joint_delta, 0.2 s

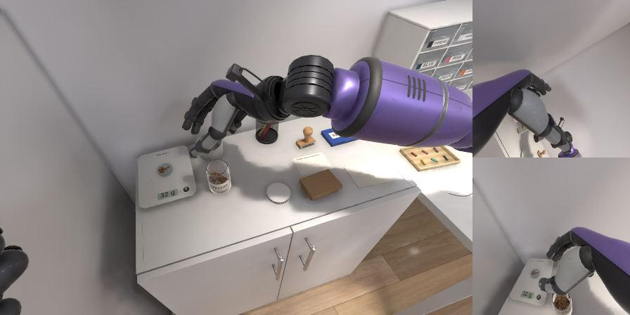R joints 7 40 -11 110 13 -55 92, 819 -492 163, 53 45 -71, 65 -76 1, 75, tips 27 31 218, 41 132 219, 11 132 219, -18 70 116, -38 69 104. L joints 7 20 -34 129 43 -26 78, 560 -83 460, -4 -99 14, -100 4 0, 168, tips 26 18 216, 37 -182 218, 7 -183 219, -22 -184 213, -49 -181 180. Torso joints 618. Camera 463 -130 595, 37 -58 -73, -88 -48 -6

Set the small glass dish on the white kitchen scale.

R495495507503496499505499t500500500r500500500l501500499 L498498502501497497501500i500500500m500500500l500500500
